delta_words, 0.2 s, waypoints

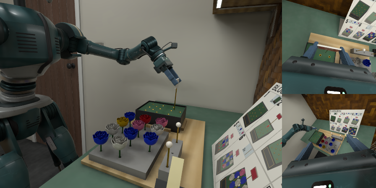R -200 -170 323, 82 50 28, 25 12 -96, 110. L 163 94 682, 62 74 -27, -40 0 -92, 69. Base. Camera 322, 1 23 97, 100 -4 0

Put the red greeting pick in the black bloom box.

R right 0 L right 10 away 5 tipright 1 close 4 B500500500
